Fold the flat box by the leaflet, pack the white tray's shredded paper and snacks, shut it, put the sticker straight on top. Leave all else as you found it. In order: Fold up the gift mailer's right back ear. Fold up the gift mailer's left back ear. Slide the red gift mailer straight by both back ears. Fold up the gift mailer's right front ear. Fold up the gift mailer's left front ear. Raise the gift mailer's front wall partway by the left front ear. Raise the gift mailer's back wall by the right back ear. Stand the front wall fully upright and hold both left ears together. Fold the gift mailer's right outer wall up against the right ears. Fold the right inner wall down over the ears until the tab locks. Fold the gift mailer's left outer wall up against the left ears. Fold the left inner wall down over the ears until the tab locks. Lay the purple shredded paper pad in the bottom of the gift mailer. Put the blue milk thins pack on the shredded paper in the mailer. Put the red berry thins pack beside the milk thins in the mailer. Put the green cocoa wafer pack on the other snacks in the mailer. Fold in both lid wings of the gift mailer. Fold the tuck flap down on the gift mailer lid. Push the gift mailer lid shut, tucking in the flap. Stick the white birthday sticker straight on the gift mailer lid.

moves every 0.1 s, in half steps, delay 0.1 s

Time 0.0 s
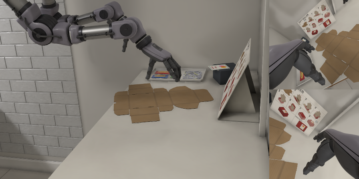C520 R519604564500600500596500472096t515488623i526605624m505606625r484606622l460602603e413551564 L492599665500600500404500527096t515512623i526395624m505394625r484394622l460398603e390561690

hold
Lm500502500
Lm500519499r501511501l501502501
Lm500544485r504542494l505524507
Li500501500m500555462r505563467l511553495
Lm500541456r503551447l512560467
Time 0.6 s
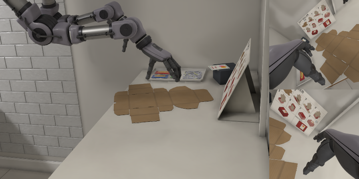C520 R519604564500600500596500472096t515488623i526605624m505606625r484606622l460602603e413551564 L492599665500600500404500527080t515512623i526395625m505439609r488437614l466425609e390561690

Lm500518469r501522457l507538454
Lr500504479l502510466
Lm500501494r500501493l499499485
Lm500500495r500500495l500499493
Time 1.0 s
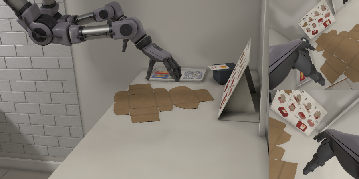C520 R519604564500600500596500472096t515488623i526605624m505606625r484606622l460602603e413551564 L492599665500600500404500527071t515512623i526396624m505457578r489461570l473462564e390561690

Rm500498500
Rm500481499r501490501l500498501
Rm500456485r504458494l505476507
Rm500445462r505437467l511447495
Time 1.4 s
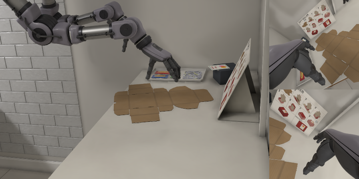C520 R519604564500600500596500472096t515488623i526605624m505594625r485600623l461600604e413551564 L492599665500600500404500527071t515512623i526396624m505456574r489460566l473462559e390561690

Ri500499500m500459456r503449447l512440467
Rm500482469r501478457l507462454
Rr500496479l502490466
Ri500501500m500499494r500499493l499501485
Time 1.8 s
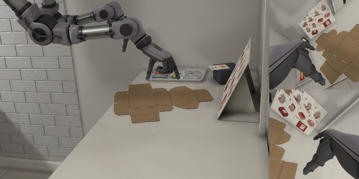C520 R519604564500600500596500472071t515488623i526604625m505544580r489540572l473536570e413551564 L492599665500600500404500527071t515512623i526396624m505456574r489460566l473462559e390561690

Rm500500495r500500495l500501493
R501500497
R502504492498504497500
R504510478494510492500
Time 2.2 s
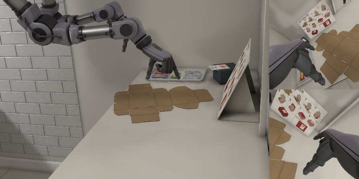C520 R519604563501600499596499472072t515488623i526605625m505544574r489540566l473538559e413551564 L492599665500600500404500527071t515512623i526396624m505456574r489460566l473462559e390561690

R506516465491516487500
R508520451487518480500
R510520443484520472500
R508520437482520466500
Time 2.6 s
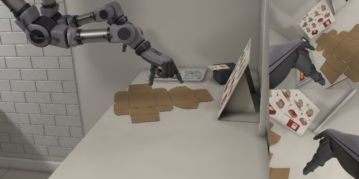C520 R521608554514598490590483460072t515488623i526605625m505544574r489540566l473538559e410553563 L492599665500600500404500527071t515512623i526396624m505456574r489460566l473462559e390561690

R507516435482516459500
R506514443485506455500
R502510456485496452500
R501502476488484453500
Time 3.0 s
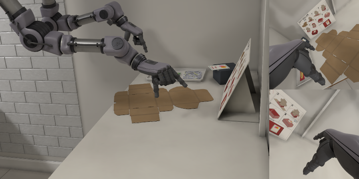C520 R523610542539589478579455458072t515488623i526605625m505544574r489540566l473538559e406555561 L492599665500600500404500527071t515512623i526396624m505456574r489460566l473462559e390561690

R502490496492470455500
R507474514492458459500
R514454529490448463500
R520436542486440468500
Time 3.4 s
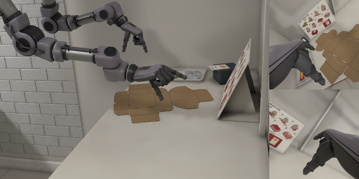C520 R526606543569571487568430480072t515488623i526605625m505544574r489540566l473538559e400559558 L492599665500600500404500527071t515512623i526396624m505456574r489460566l473462559e390561690

R518426546484436472500
R508432548482436481500
R492446546481438489500
R481460544479440494500
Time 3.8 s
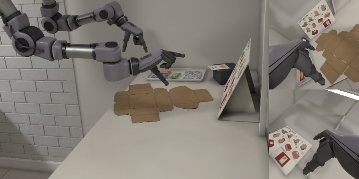C520 R528592553580558514555419519072t515488623i526605625m505544574r489540566l473538559e401558554 L492599665500600500404500527071t515512623i526396624m505456574r489460566l473462559e390561690

R470476534479444502500
R463488524480448506500
R461496514481454511500
R464500507483462514500
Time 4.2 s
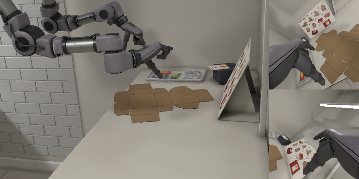C520 R521588561569564535543425551072t515488623i526605625m505544574r489540566l473538559e403557550 L492599665500600500404500527071t515512623i526396624m505456574r489460566l473462559e390561690

R465504502486468514500
R469504497487474513500
R475504495489482509500
R485502496493488507500
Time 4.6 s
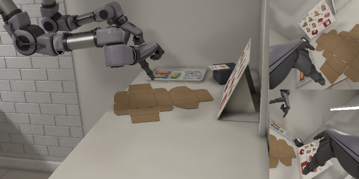C520 R513589561554574540537436567072t515488623i526605625m505544574r489540566l473538559e405556547 L492599665500600500404500527071t515512623i526396624m505456574r489460566l473462559e390561690

R492502498
hold
hold
Rt500501500i500499500 L511496481496512493500t500499500i500504501
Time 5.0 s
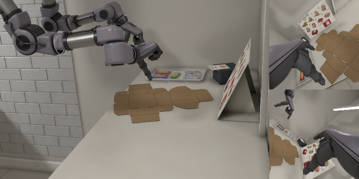C520 R512590561551576541536438570072t515488623i526605625m505544574r489540566l473538559e405555546 L492599665500600500404500527071t515512623i526396624m505456574r489460566l473462559e390561690

Rt500504501i500496501 L522494461491524487500t500496501i499509501
Rt500507501i499493501 L526492452490530485500t500493501i499511501
Rt500509501i499491501 L527492453490530485500t500491501i499511500
Rt500511500i499489500 L527492453490530485500t500489501i499510500
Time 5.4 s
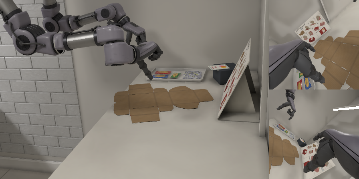C520 R512590561551576541536438570063t515493624i525599626m505544574r489540566l473538559e405555546 L496598657508599494410510542060t515507624i525406626m505456574r489460566l473462559e392562688

Rt500511500i499490500 L527492453489530483500t500489500i499511500
Rt500511500i499490500 L525494455489528483500t500489500i499511500
Rt500511500i499490500 L526492456489528483500t500489500i499511500
Rt500511500i499489500 L528494455488530486500t500489500i499511500
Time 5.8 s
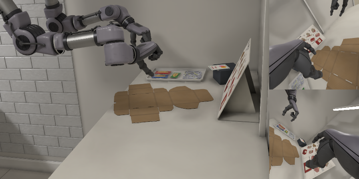C520 R512590561551576541536438570040t515509624i524584626m505544574r489540566l473538559e405556546 L503596645518597482425526561037t515492625i523421626m505456574r489460566l473462559e398563686

Rt500511500i499489500 L528494455488530486500t500490500i499511500
Rt500509500i499489500 L528494455490530485500t500491500i500505500
Rt500508500i499489500 L525494455490530485500t500492500i500505500
Rt500508500i500494500 L527492453490530485500t500491500i500503500
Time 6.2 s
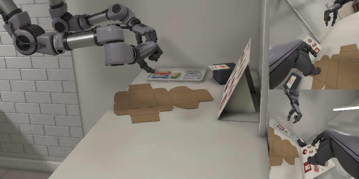C520 R512590561551576541537438570023t515519624i523572626m505544574r489540566l473538559e405556546 L508595636523593472442536573022t515481625i522430626m505456574r489460566l473462559e405563684

Rt500501500i500495499 L528492455490530485500t500497499i499507499
Rt501514497i499483495m500500498r500500498l500500499 L529492454489530483500t501485496i498518494m500500498r500500497l500500498
Rt500501500i500499500m500500501r500500499l500499500 L528494455488528486500t500499500i500500501m500500501r500500499l500501500
Rt500501500i500501501m500500501 L528494455488530486500t500496500i500502500m500501500l500500501
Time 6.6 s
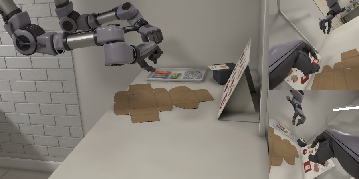C520 R512590561551576541536438570007t516529623i521558623m505544573r489540565l473538559e405556546 L514593626526588460463548580005t516470623i521444623m505456573r489460565l473462558e415562681

Rt499497501i501508502m500500501r500500501l500500501 L529494454490530485500t499504502i501490503m500500501r500500502
L529492454489530483500
Ri500502500 L528494452490530485500
L528494455490530485500
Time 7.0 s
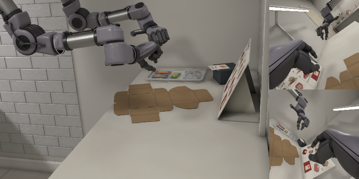C520 R512590561551576541537438570013t515527624i522565625m505544574r489540566l473538560e405556546 L520592615525581447487557581012t515473624i522435626m505457574r489460566l473462560e427559675

R500500500500498500500 L527492458490528485500
L517494475494516492500
hold
hold
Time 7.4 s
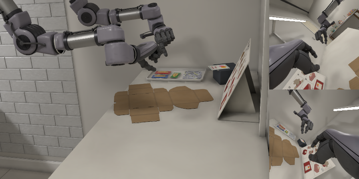C520 R512590561550576541536438570013t515527624i522566625m505544574r489540566l473538560e405555546 L525590608522576439505562579013t515473625i522434626m505457574r489460566l473462560e440553669

L498502501500500500500
hold
hold
B500500501
B500500510
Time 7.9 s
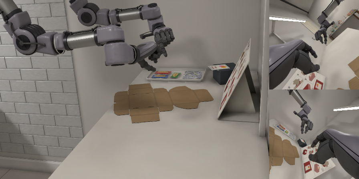C520 R512590561550576541536438570013t515527624i522566625m505544574r489540566l473538560e405555546 L524590608522576439505562579013t515473625i522434626m505457574r489460566l473462560e440553668

B500501525
L501500502 B499502542
B498502556
B498502565
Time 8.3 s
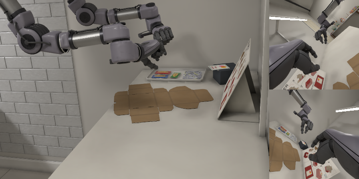C520 R515590571548576544531438572013t515527624i522566625m505544574r489540566l473538560e410555549 L524590618526576441500562579013t515473625i522434626m505457574r489460566l473462560e436553673

B499502566
B499502560
B499502552
B499502536
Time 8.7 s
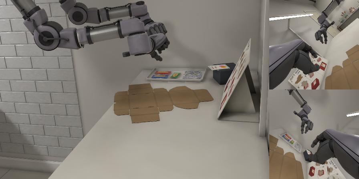C520 R520590603537576553515438577013t515527624i522566625m505544574r489540566l473538560e422555560 L519590652538576447483562577013t515473625i522434626m505457574r489460566l473462560e420553688

B500501518
hold
hold
L500500500
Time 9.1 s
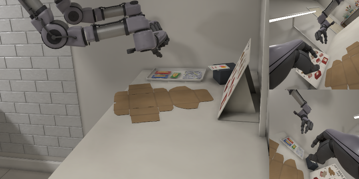C520 R520590611534576555512438578013t515527624i522566625m505544574r489540566l473538560e424555562 L517590659541576449479562576013t515473625i522434626m505457574r489460566l473462560e418553690

hold
hold
hold
R500502500 L500502500
R500508500e500508500 L500508500e500508500
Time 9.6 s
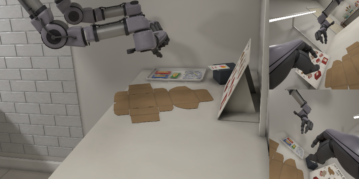C520 R520590611535576555512438578013t515527624i522566625m505544574r489540566l473538560e424555562 L517590659540576449479562576013t515473625i522434626m505457574r489460566l473462560e418553690

R500518500e500520500 L500518500e500520500
R500530500e500532500 L500530500e500532500
R500542500e500540500 L500542500e500540500
R500552500e502544499 L500552500e502544499
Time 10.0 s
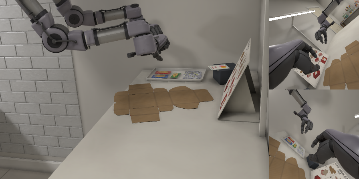C520 R520595611535576555512438578013t515527624i522566625m505544574r489540566l473538560e424559562 L517595659540576449479562576013t515473625i522434626m505457574r489460566l473462560e418556690

R500554500e502544499 L500552500e502544499
R500548500e502542499 L500548500e502542499
R500544500e500542500 L500544500e500542500
R500542500e500542500 L500544500e500542500
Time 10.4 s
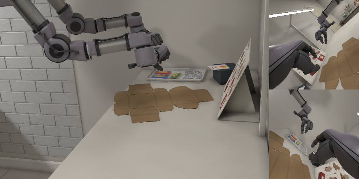C520 R520606611535576555512438578013t515527624i522566625m505544574r489540566l473538560e424568562 L517606659541576449479562576013t515473625i522434626m505457574r489460566l473462560e418565690

R500538500e500542500 L500540500e500542500
R500540500e500542500 L500540500e500542500
R500542500e500544500 L500542500e500544500
R500542500e500544500 L500542500e500544500
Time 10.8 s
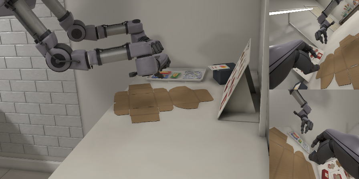C520 R520616611535576555512438578013t515527624i522566625m505544574r489540566l473538560e424580562 L517616659540576449479562576013t515473625i522434626m505457574r489460566l473462560e418577690

R500540500e500542500 L500540500e500544500
R500542500e500542500 L500542500e500542500
R500544500e500542500 L500544500e500542500
R500542500e500542500 L500542500e500542500
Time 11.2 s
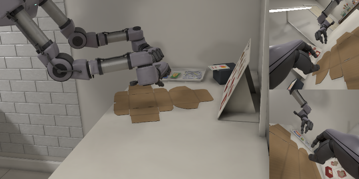C520 R520624611535576555512438578013t515527624i522566625m505544574r489540566l473538560e424586562 L517624659540576449479562576013t515473625i522434626m505457574r489460566l473462560e418584690

R500540500e500542500 L500540500e500542500
R500538500e498542501 L500538500e498542501
R500536500e498544501 L500536500e496544501
R500524500e498538501 L500524500e496538501
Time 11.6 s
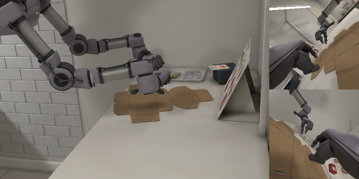C520 R520633611535576555512438578013t515527624i522566625m505544574r489540566l473538560e424598562 L517634659540576449479562576013t515473625i522434626m505457574r489460566l473462560e418595690

R500510500 L500512500
R500502500
hold
hold
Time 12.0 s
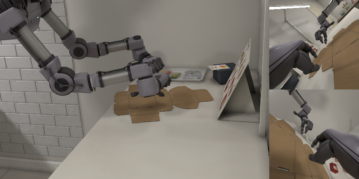C520 R520635611535576555512438578013t515527624i522566625m505544574r489540566l473538560e424600562 L517635659541576449479562576013t515473625i522434626m505457574r489460566l473462560e418598690

hold
R497524499 L497522499
R497544499500502500500 L497542499
R497544499 L497542499
R500526500 L498526501
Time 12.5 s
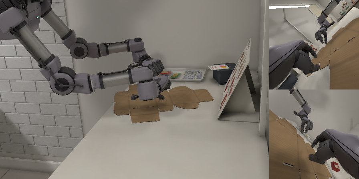C520 R519639611535576555512438578013t515527624i522566625m505544574r489540566l473538560e424600562 L517640659540576449479562576013t515473625i522434626m505457574r489460566l473462560e419597689

R500512500 L500512500
hold
R498504501t500497501 Lt500502500
hold
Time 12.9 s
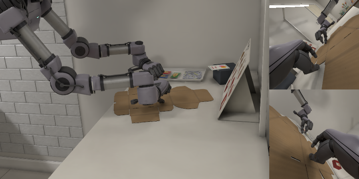C520 R519643610535576555512438578010t515530624i522566625m505544574r489540566l473538560e425600562 L517643659541576449479562576011t515472624i522434626m505457574r489460566l473462560e420597689

Rt500496501 L500504500
R499506503t500495501 L500506500
R499508503t500494501 L500508500t501503501
R498508501 Lt501504501
Rt500492502 Lt500506501
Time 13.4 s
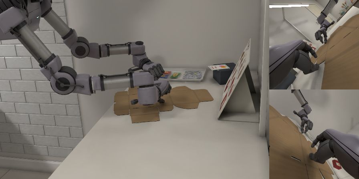C520 R520643610535576555512438578009t515531623i522566625m505544574r489540566l473538560e425600562 L517643660541576449479562576009t515470624i522434626m505457574r489460566l473462560e420596689

hold
Rt500490502 Lt500508502
hold
R498508501503500501500t500489502 L498502497t500509502
R497508499507500500500t500488502 L497500492
R497508499t500488502 L498500487t500509501
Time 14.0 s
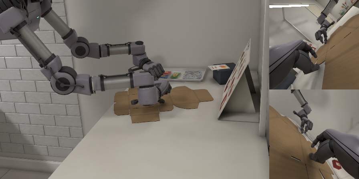C520 R520643610535575556512437577009t515530624i522566625m505544574r489540566l473538560e425600562 L517643659541576449479562576011t515471624i522434626m505457574r489460566l473462560e420596689

Rt500487502 L498502482t500508501
Rt500486502 L498506479
L497506481
Rt499485502 L497506485t501504501
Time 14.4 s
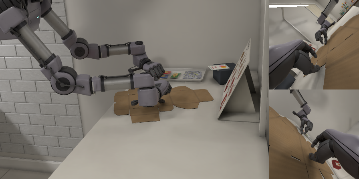C520 R520643610535574557512436576010t516530624i522566625m505544574r489540566l473538560e425599561 L517642656541576450480561576015t514475625i522434626m505457574r489460566l473462560e420597687

Rt499485502 L498506489
Rt499484502 L497504492
Rt499484502 L497502495t502502501
L497496495t503501500
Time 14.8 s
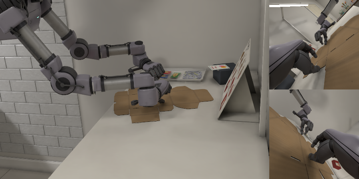C520 R520642610536574557512436576011t516529624i522566625m505544574r489540566l473538560e425599561 L517642655541576450479561576016t514477625i522434626m505457574r489460566l473462560e419598686

Rt498483502 L497490495t503499500
L497482492
Rt498482502 L499474491t502495499
L500472486500500500500t502494499
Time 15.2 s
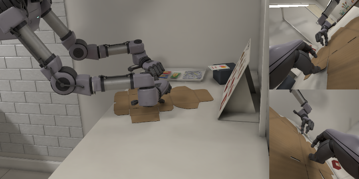C520 R520642611535574557512436576011t515529624i522566625m505544574r489540566l473538560e425599561 L517639654540576450479561576018t516478625i522434626m505457574r489460566l473462560e418598686

Rt498482502 L502472484503500501500t499496499
L499474481
Rt498481502 L500478478
L500488464
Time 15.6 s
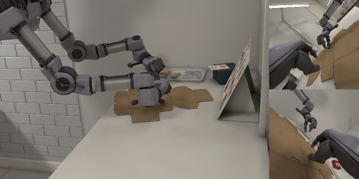C520 R520642611535574557512436576011t515528624i522566625m505544574r489540566l473538560e425599561 L517633651540577450479560577013t515474624i522434626m505457574r489460566l473462560e417600684

Rt498481502 L503502450496500498500
Rt498481501 L503514443493500497500
Rt498480501 L502522448492500498500
L500526457
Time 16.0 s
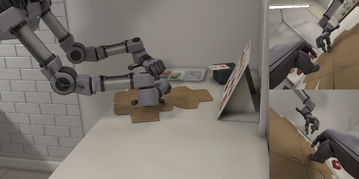C520 R520642611535574557512436576011t515528624i522566625m505544574r489540566l473538560e425599561 L518634640541575448480563575013t515473624i522434626m505457574r489460566l473462560e417600677

L499532467
Rt498479502 L501538476
L500538486
Rt497479502 L498524494
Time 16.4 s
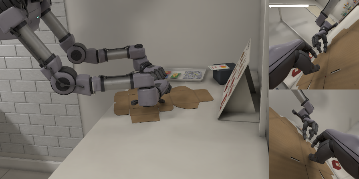C520 R520642611535574557512436576012t515528624i522566625m505544574r489540566l473538560e425599561 L518641634541574447480564574013t515473624i522434626m505457574r489460566l473462560e419600673

hold
Rt497479501 Lt500503501
Lt500504501
R498510497
R498494494 Lt500506502
R498478482
